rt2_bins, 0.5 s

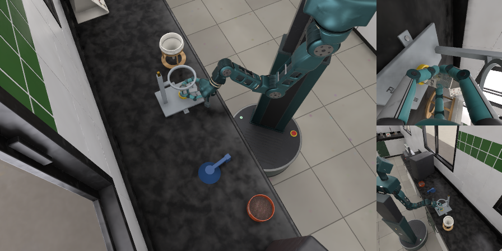R 246 -479 67, 30 -86 -41, -36 -50 79, 26, tips 0 -8 152, 7 4 153, -41 24 153. Base. Camera 871 -176 1227, -37 -18 -91, -35 94 -4

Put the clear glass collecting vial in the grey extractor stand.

0 129 127 116 128 128 128 235 128 128 128 128 128 128 128 128 128 128 128 128
